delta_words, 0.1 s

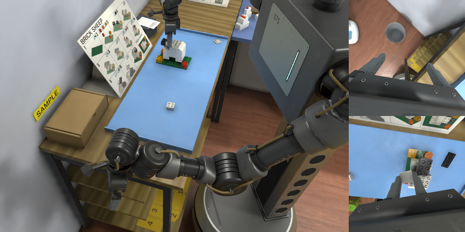R 2 781 1155, -1 100 0, -6 0 100, 31. L -162 815 429, -24 97 -5, -19 0 98, 110. Base. Camera 927, 2 75 67, 100 -3 0

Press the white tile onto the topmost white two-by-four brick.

R right 13 up 5 away 17 cw 10 close 31 B500500500
